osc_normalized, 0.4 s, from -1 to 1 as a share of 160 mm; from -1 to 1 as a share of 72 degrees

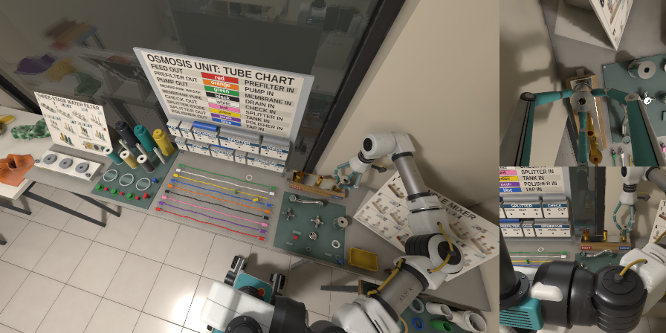R 659 -244 112, 0 0 -100, -82 57 0, 41, tips 0 -27 199, 22 13 199, -24 14 199. Base. Camera 101 16 972, 47 19 -86, 36 -93 -1

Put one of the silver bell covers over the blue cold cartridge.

[-0.004, 0.003, -0.030, 0.000, 0.000, 0.000, 0.70, 0.000, 0.000, 0.000, 0.000, 0.000, 0.000, 0.000, 0.000, 0.000, 0.000, 0.000, 0.000]
